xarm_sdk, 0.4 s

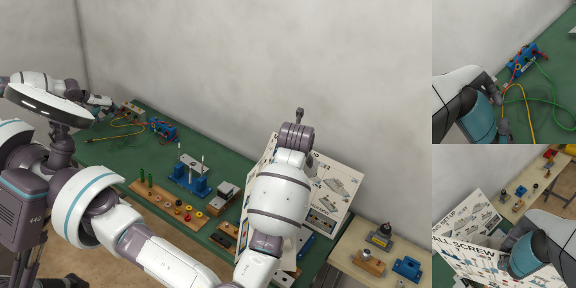R 517 -584 1285, 27 61 -75, 38 -78 -50, 0, tips 20 49 153, 29 65 153, 5 66 154. L 695 436 903, 12 -5 -99, -92 37 -13, 13, tips 24 -34 133, 26 -82 135, 9 -54 93. Base. Camera -432 -896 2150, 66 40 -63, 56 -83 6
right.set_servo_cartesian([516.5, -584.5, 1284.6, -146.5, -26.1, 9.9])
right.set_gripper_position(0)
right.move_thumb(20.3, 49.2, 152.7)
right.move_index(29.1, 65.3, 153.1)
right.move_middle(4.6, 66.4, 153.8)
left.set_servo_cartesian([694.5, 436.1, 903.4, -172.5, -0.1, -111.9])
left.set_gripper_position(96)
left.move_thumb(24.3, -34.3, 133.2)
left.move_index(25.7, -82.0, 135.2)
left.move_middle(8.7, -54.1, 92.8)
base.move(0.0, 0.0, 0.0)

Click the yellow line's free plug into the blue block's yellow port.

right.set_servo_cartesian([516.2, -584.6, 1285.4, -146.4, -26.0, 9.9])
right.move_thumb(27.2, 93.1, 128.6)
right.move_index(28.8, 39.2, 139.1)
right.move_middle(6.9, 50.6, 145.0)
left.set_servo_cartesian([678.2, 442.3, 902.1, -174.2, -0.2, -133.7])
left.set_gripper_position(98)
left.move_thumb(23.7, -34.4, 133.0)
left.move_index(25.3, -82.6, 135.0)
left.move_middle(8.0, -53.6, 92.5)
base.move(0.0, 0.1, 0.0)
